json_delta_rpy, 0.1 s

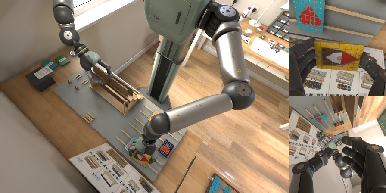R 523 -54 1171, -1 79 -62, -95 17 24, 18, tips 0 -18 144, 23 16 146, 0 17 146, -23 16 147. L 657 288 977, 30 8 -95, -14 99 4, 83, tips 0 52 145, 23 -48 146, 0 -48 146, -23 -49 147. Base. Camera 776 296 1742, -45 -23 -86, -60 79 11

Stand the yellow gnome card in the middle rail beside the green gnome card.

{"right": {"position": {"x": 15.5, "y": 18.2, "z": 4.0}, "rotation": {"roll": 1.3, "pitch": 3.5, "yaw": 0.8}}, "left": {"position": {"x": 0.2, "y": -4.7, "z": 5.3}, "rotation": {"roll": 1.3, "pitch": -0.6, "yaw": -3.8}, "grip": 0.54}}
